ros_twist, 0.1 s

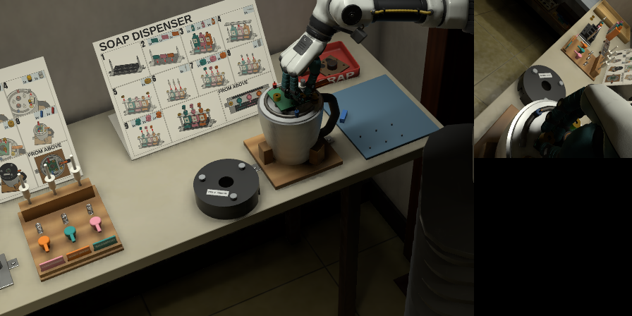R 412 -350 1005, -1 0 -100, 72 69 -1, 8, tips 15 36 123, 24 60 125, 5 58 124, -10 43 56, -22 42 51. Base. Camera 202 1001 2150, 19 -69 -70, -98 -20 -7

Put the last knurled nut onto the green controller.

twist: {linear: {x: -0.002, y: 0.001, z: -0.004}, angular: {x: 0.00, y: 0.00, z: 0.00}}
gripper: {position: 0.011}
thumb: {thumb_x: 0.000, thumb_y: -0.025, thumb_z: 0.002}
index: {index_x: 0.001, index_y: 0.027, index_z: 0.001}
middle: {middle_x: 0.000, middle_y: 0.029, middle_z: 0.000}
ring: {ring_x: 0.000, ring_y: 0.000, ring_z: 0.000}
little: {little_x: 0.000, little_y: 0.000, little_z: 0.000}
cmd_vel: {linear: {x: 0.000, y: 0.000}, angular: {z: 0.00}}
